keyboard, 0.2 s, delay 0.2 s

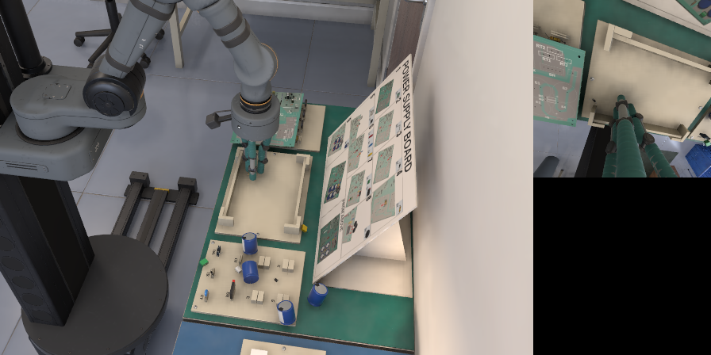R -27 956 915, -3 100 2, 77 4 -64, 15. Base. Camera 1775, 0 73 68, 100 0 0

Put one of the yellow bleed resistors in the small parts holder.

> x15
